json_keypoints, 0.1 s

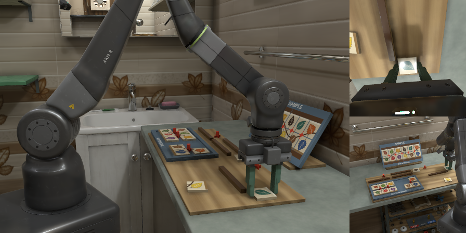R 427 -344 877, 0 0 -100, 89 -45 0, 50. Base. Camera -188 -773 1215, 62 76 -22, 77 -63 -1
{"arm": {"points": [426.7, -344.7, 997.0, 395.5, -328.7, 877.1, 457.6, -360.2, 876.9]}, "base": [0.0, 0.0, 0.000]}

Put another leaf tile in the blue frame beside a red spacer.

{"arm": {"points": [427.4, -344.2, 1000.0, 396.7, -328.6, 880.0, 458.0, -359.6, 880.0]}, "base": [-0.1, -0.1, 0.000]}
